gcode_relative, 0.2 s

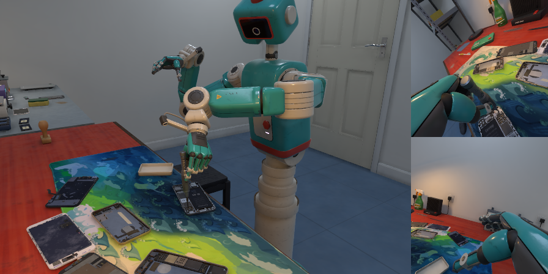R 355 -128 997, 45 66 -60, 88 -21 43, 63, tips 10 -8 81, 14 69 82, 3 70 83, -8 70 80, -19 69 68. L 485 221 837, 34 -2 -94, -21 -98 -6, 5, tips 10 -19 82, 11 -40 83, 4 -30 43, -6 -28 37, -14 -27 35. Camera 745 728 1108, -49 -81 -31, -85 52 -1

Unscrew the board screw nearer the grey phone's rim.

T2 G91 G1 X-0.3 Y1.0 Z-0.4 A-0.3 B0.0 C-15.3 S0.0
